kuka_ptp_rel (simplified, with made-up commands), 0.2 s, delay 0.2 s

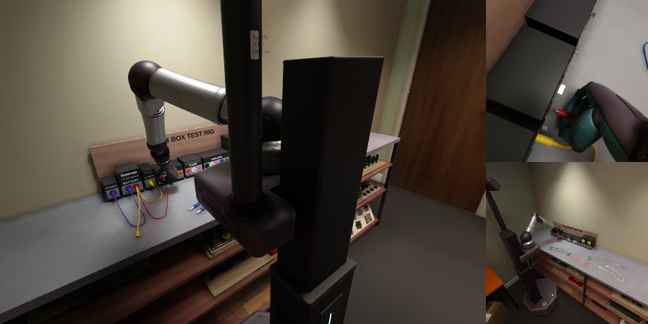R joints -33 74 -31 73 30 30 101, 668 129 30, 32 44 -84, 0 -88 -47, 0, tips 18 36 106, 19 56 108, 7 46 62, -11 44 56, -22 42 50. Torso joints 807. Base. Camera -328 346 515, 76 -52 -38, -58 -82 -3

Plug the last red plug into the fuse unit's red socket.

PTP_REL {A1 0.79, A2 0.13, A3 0.35, A4 -0.93, A5 0.06, A6 0.60, A7 -0.39}
